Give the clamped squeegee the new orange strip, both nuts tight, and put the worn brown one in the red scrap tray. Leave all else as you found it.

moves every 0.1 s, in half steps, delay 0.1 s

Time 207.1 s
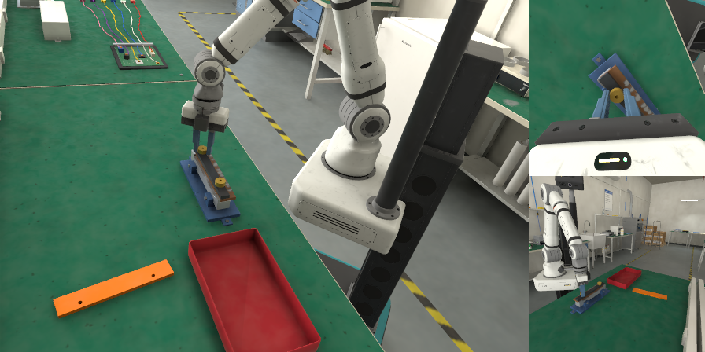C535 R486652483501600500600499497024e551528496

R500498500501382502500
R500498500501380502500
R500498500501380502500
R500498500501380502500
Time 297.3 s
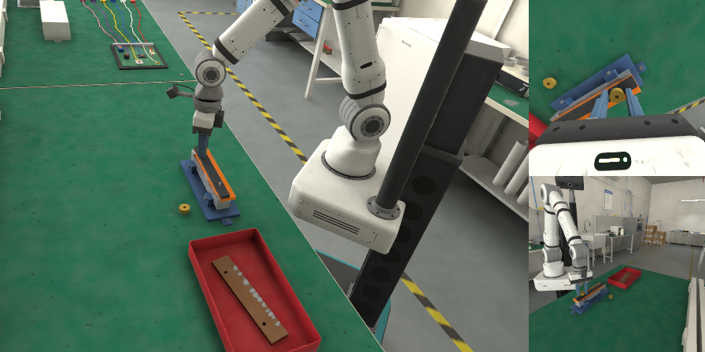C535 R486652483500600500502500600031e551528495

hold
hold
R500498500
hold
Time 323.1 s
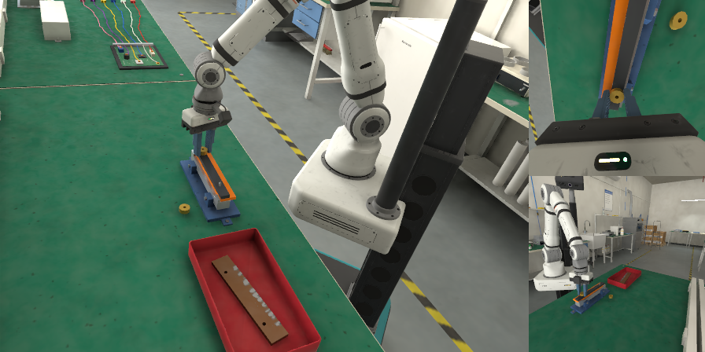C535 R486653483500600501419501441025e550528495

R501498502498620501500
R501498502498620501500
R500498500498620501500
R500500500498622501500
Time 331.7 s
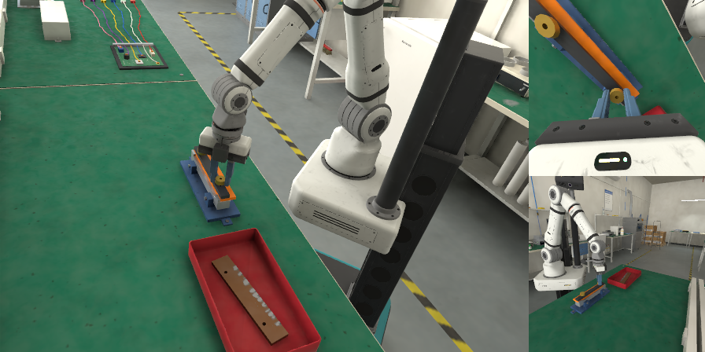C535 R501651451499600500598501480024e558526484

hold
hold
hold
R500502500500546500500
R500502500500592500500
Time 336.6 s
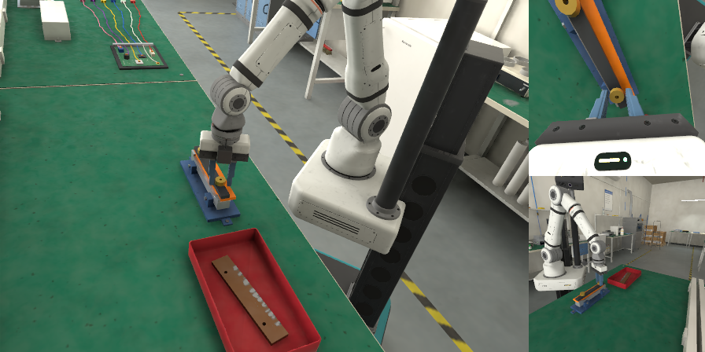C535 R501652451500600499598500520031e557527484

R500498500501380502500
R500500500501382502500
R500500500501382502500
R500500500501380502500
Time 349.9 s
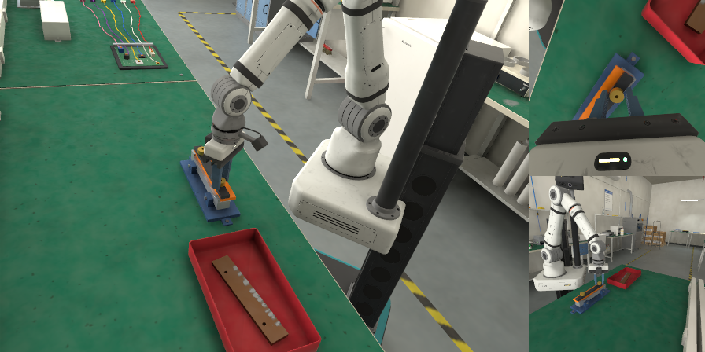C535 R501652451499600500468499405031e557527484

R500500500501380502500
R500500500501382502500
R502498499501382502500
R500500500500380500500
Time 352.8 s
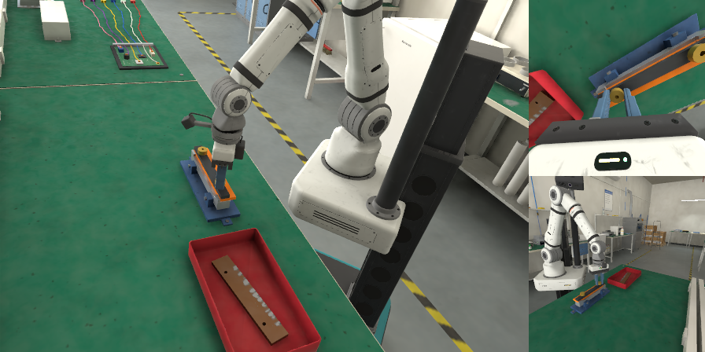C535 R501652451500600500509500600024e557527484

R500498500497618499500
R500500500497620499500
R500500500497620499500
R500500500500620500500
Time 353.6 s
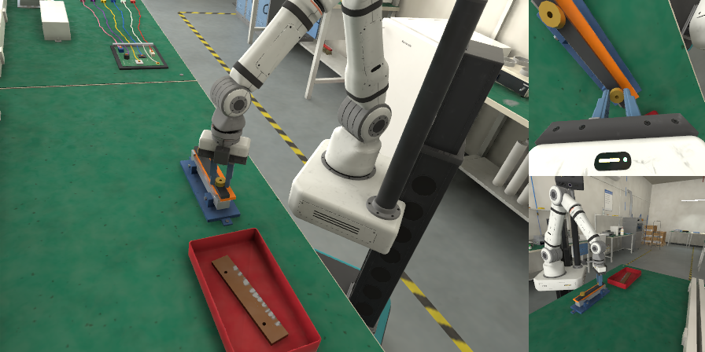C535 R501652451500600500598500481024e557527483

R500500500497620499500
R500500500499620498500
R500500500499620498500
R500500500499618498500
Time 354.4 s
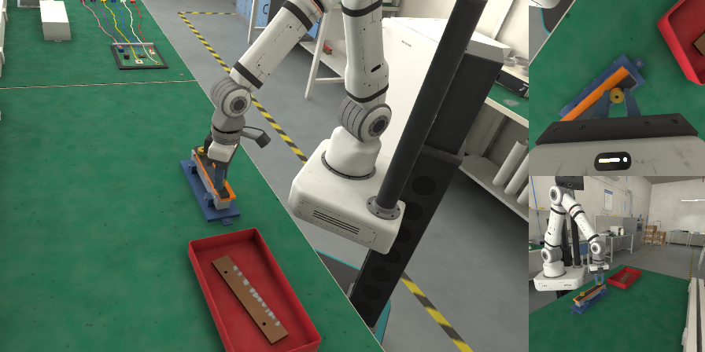C535 R501652451500600500471500404024e557527483

R500500500497620499500
R500500500497620499500
R500500500498618501500
R500500500498618501500
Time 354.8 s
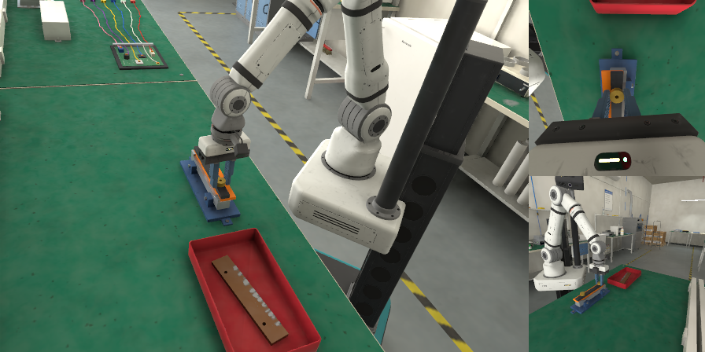C535 R501652451500600500409500458024e557527483

R500500500498620501500
R500500500498620501500
R500500500499618498500
R500500500499612498510
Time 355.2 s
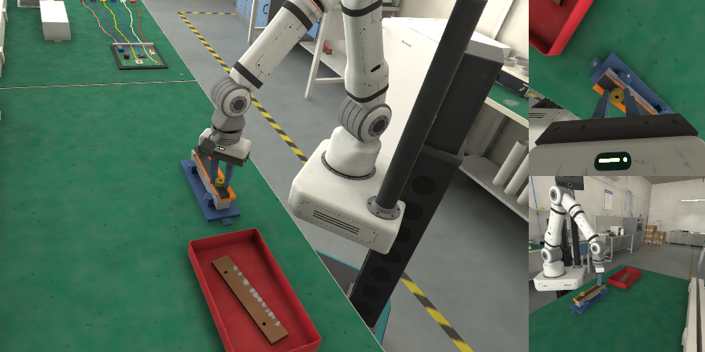C535 R501653451500600500408500539024e557527483

R500498500500574500507
hold
hold
hold
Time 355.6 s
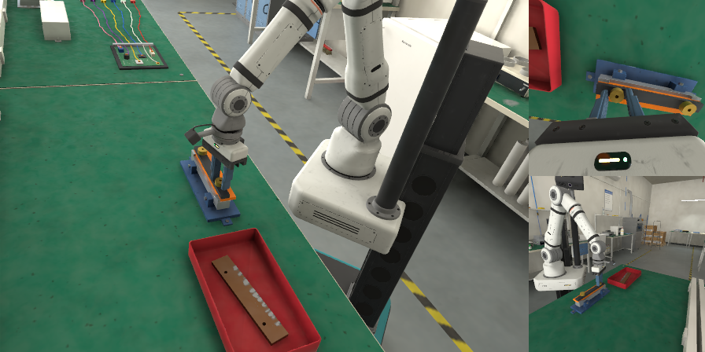C535 R501652451500600500432500574031e557527483

hold
R500500500500454500500
R500500500500408500500
R500500500500382500500
R500500500500382500500
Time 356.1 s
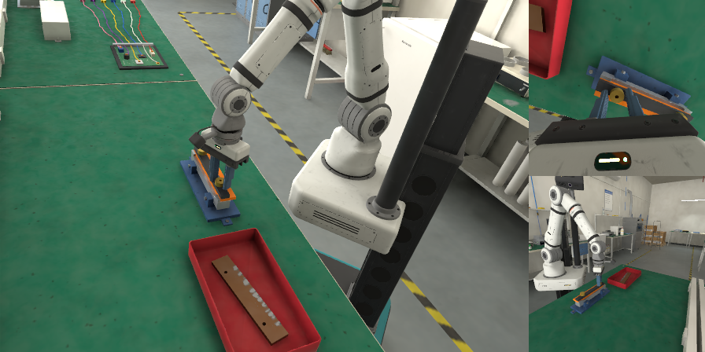C535 R501652451500600500413500550031e557527484

R500500500501380502500
R500500500501380502500
R500500500501380502500
R500500500500382500500
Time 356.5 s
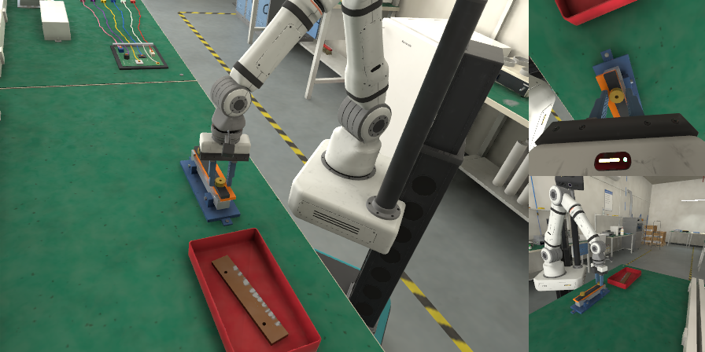C535 R501652451500600500405499469031e557527484

R500500500500382500500
R500500500501382502500
R500500500501380502500
R501498502503380501500
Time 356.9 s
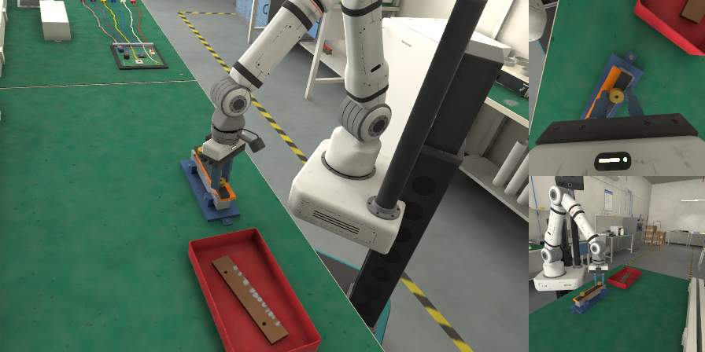C535 R501653451500600499459499409031e557527484

R500498500503380501500
R500500500501380502500
R500500500500382500500
R501500502502382499500
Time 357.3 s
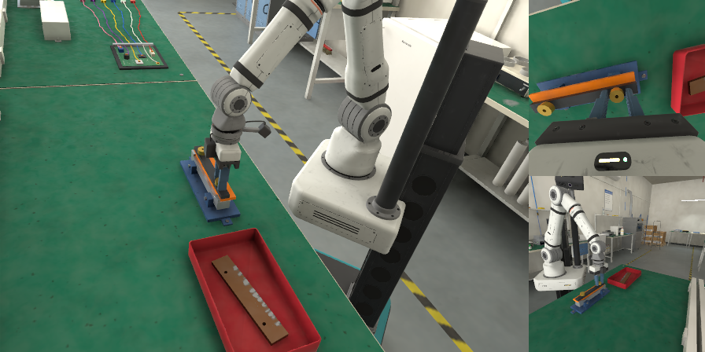C535 R501652451499600500540500409031e557527484

R500500500501380502500
R500500500501380502500
R500500500501382502500
R500500500501382502500
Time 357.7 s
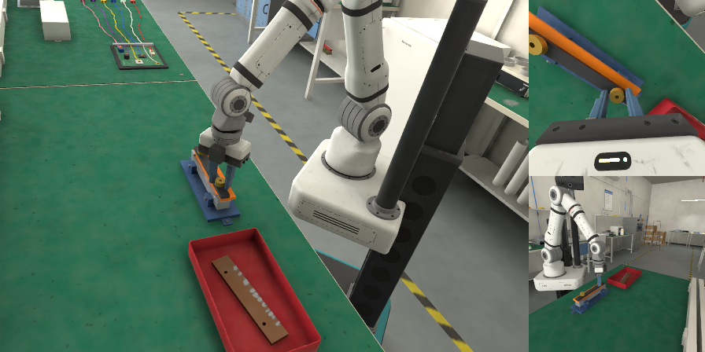C535 R501652451500600499595500469031e557527484

R502500499501380502500
R500498500501380502500
R500500500503380501500
R500500500503382501500
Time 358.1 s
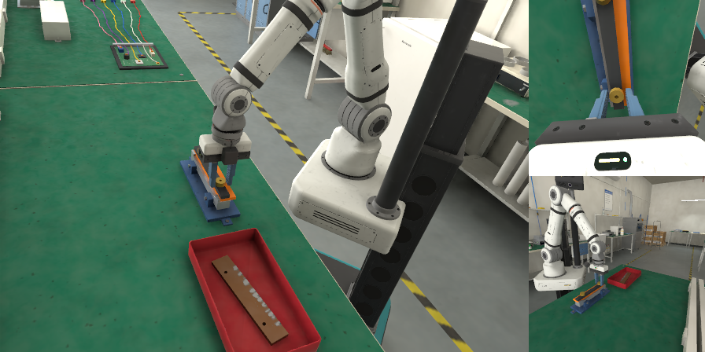C535 R501652451500600499587501549031e557527484

R500500500500382500500
R500498500500382500500
R500500500501380502500
R500500500501388502500
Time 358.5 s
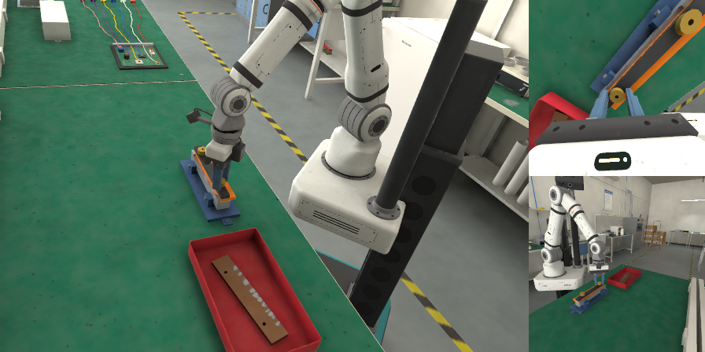C535 R501652451500600500522500597031e557527484

R500500500500426500500
hold
hold
R500500500500500500469
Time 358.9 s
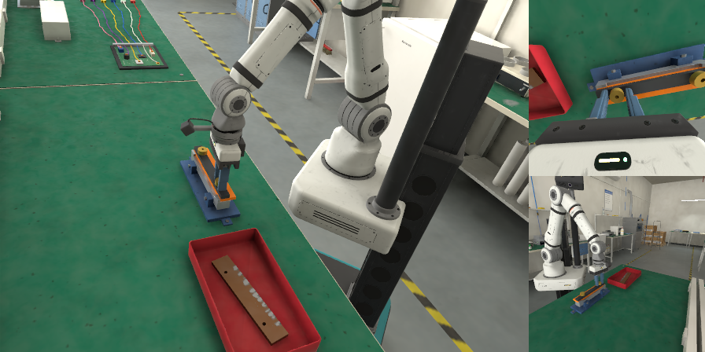C535 R501653451500600500469500595031e557527483

hold
hold
hold
hold
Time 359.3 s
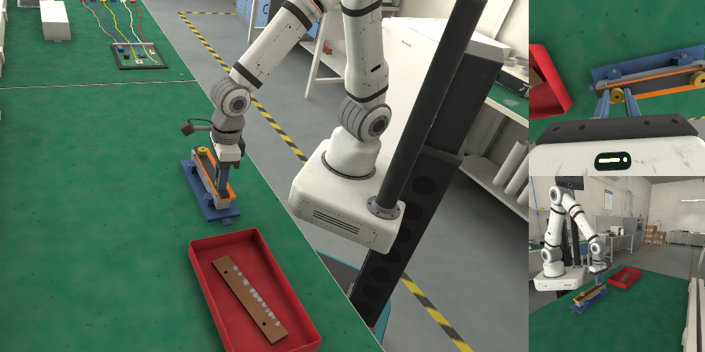C535 R501653451500600500469500595024e557527483

hold
R500498500500548500500
R500498500500594500500
R500498500500618500500
R500498500499618498500
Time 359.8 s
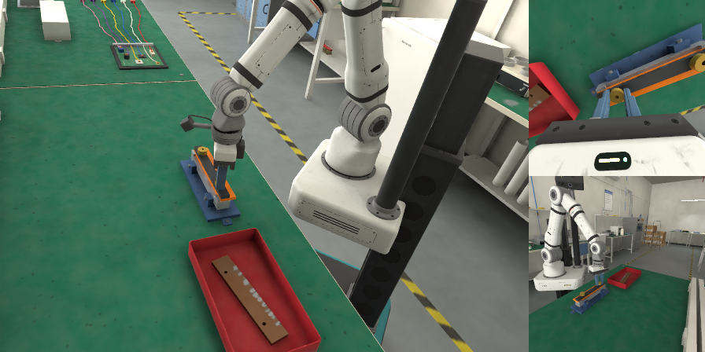C535 R501653451500600500499500600024e557527483

R500498500497618499500
R500498500497620499500
R500498500498620501500
R500498500497620499500
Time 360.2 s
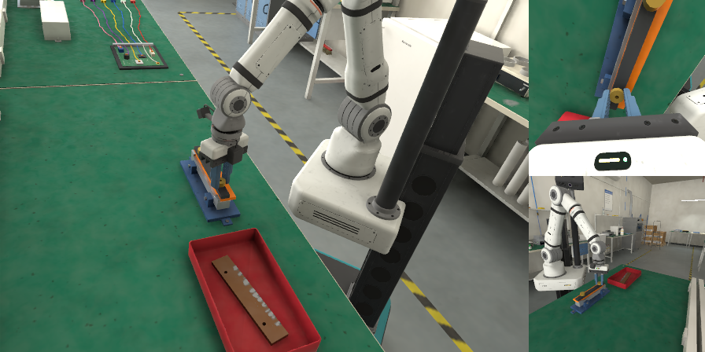C535 R501653451500600500573500568024e557527483

R500498500497618499500
R500498500499620498500
R500498500500620500500
R500498500499620498500
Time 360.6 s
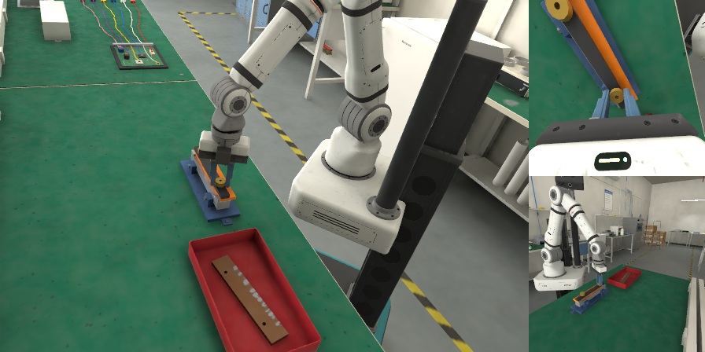C535 R501653451500600500600500491024e557527483

R500498500499618498500
R500498500499618498500
R500498500499620498500
R500498500497620499500
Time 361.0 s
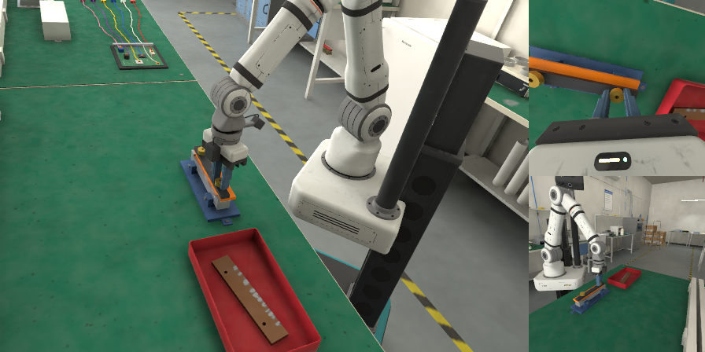C535 R501653451500600500560500420024e557527483

R500498500497620499500
R500498500497620499500
R500498500497620499500
R500498500497618499500
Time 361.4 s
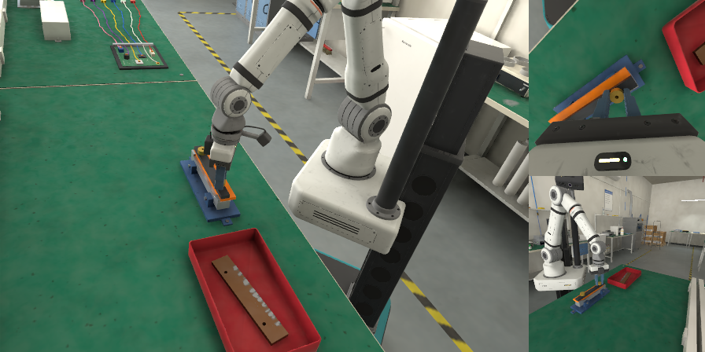C535 R501653451500600500481500402024e557527483

R500498500497618499500
R500498500497620499500
R500498500497620499500
R500498500498620501500
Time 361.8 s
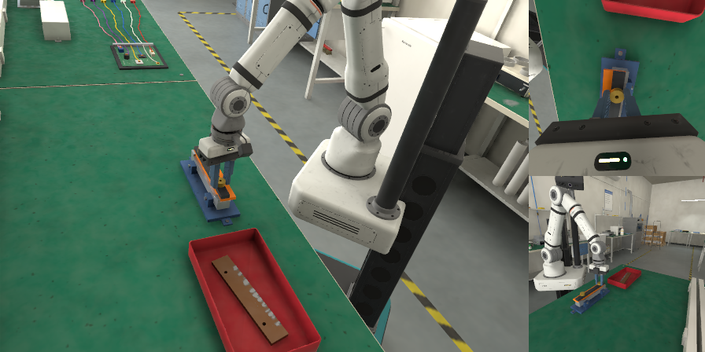C535 R501653451500600500415500448024e557527483

R500498500500620500500
R500498500500622500500
R500500500498624501500
R500500500498614501513
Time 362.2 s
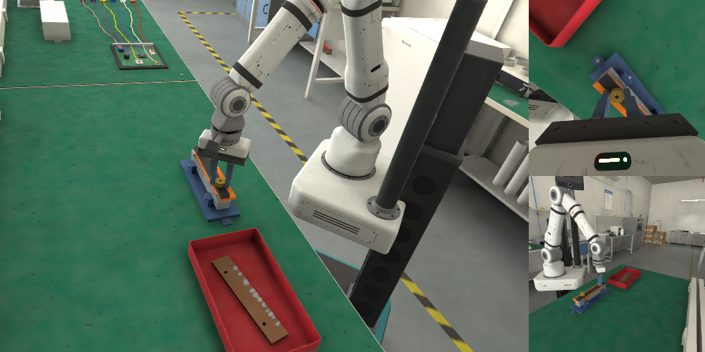C535 R501653451500600500404500528025e557527483

R500500500499574498500
hold
R500500500500508500500
hold
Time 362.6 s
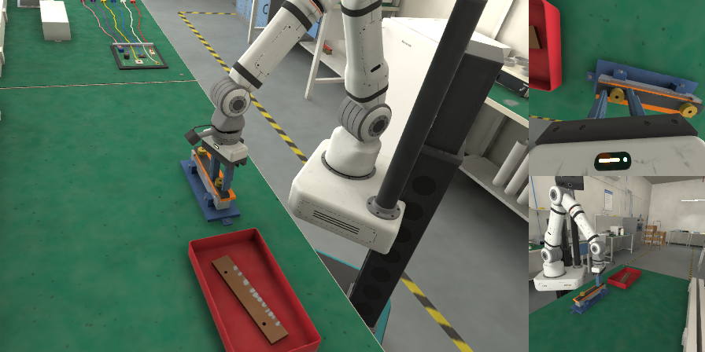C535 R501653451500600499432501573038e557527483

hold
R501486502
R501468502498498501540
R503448501493492508540
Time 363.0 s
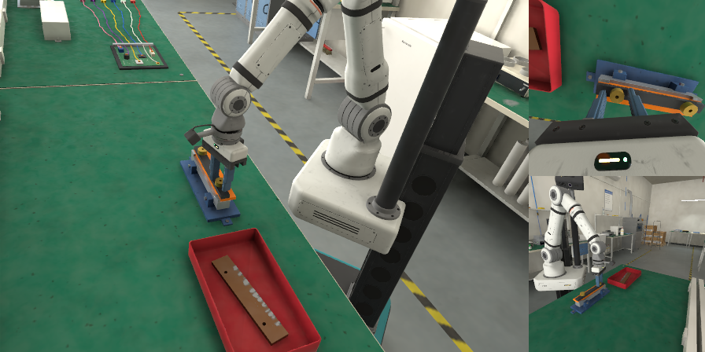C535 R501652451500600500432500574038e557527484

R503440501487488514540
R508438502483482519540
R514444504479480520540
R520450507477478520540
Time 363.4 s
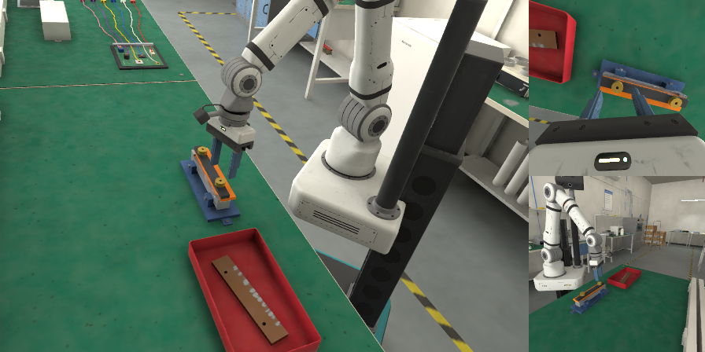C535 R502641451492599491427500568057e568522491

R524454510474478519540
R527458512474478519535
R530460513476480518500
R534462516476480515500
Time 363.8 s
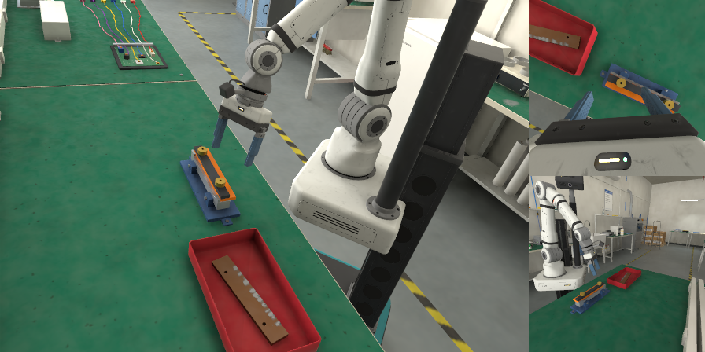C535 R506631453481594472417500556093e584519500

R534464516477482512500
R530470513481486511500
R523478508489490508500
R511488503495494503500
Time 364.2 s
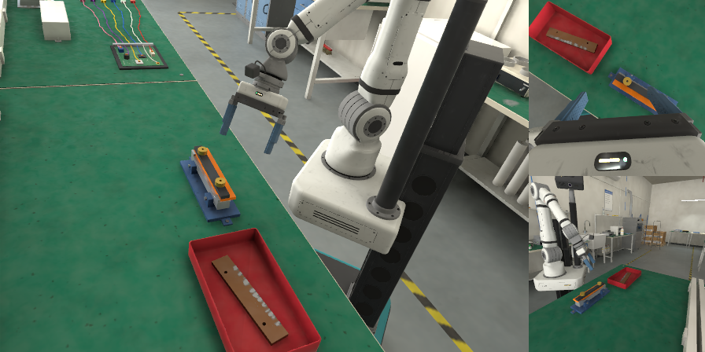C535 R513624456477586455411500546110e598519506

R503496501498498501500
hold
hold
hold
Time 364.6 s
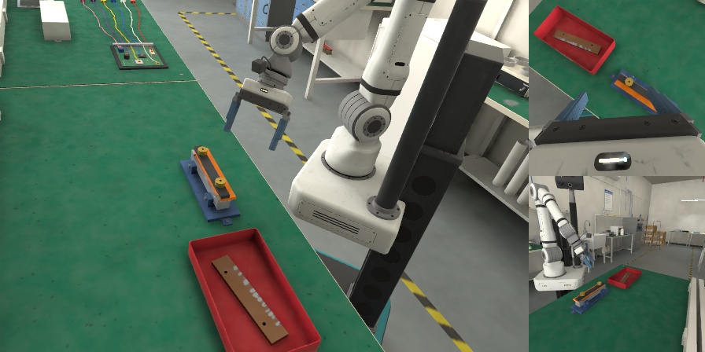C535 R515623456476585452410500544110e601519506

hold
hold
hold
hold
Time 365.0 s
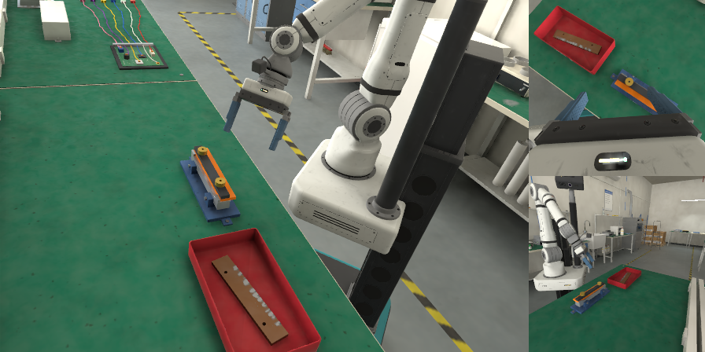C535 R515623456476585452410500544110e601519506

hold
hold
hold
hold
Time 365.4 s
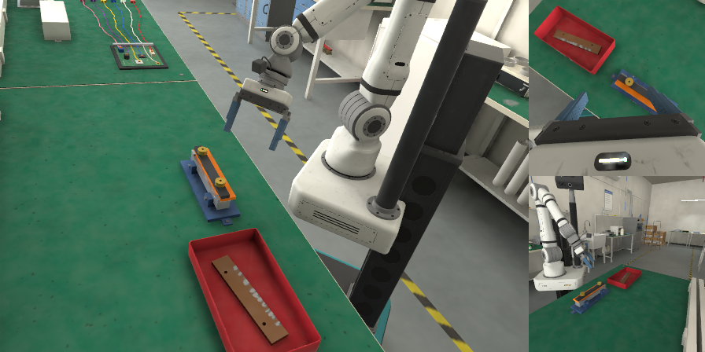C535 R515623456476585452410500544110e601519506

done
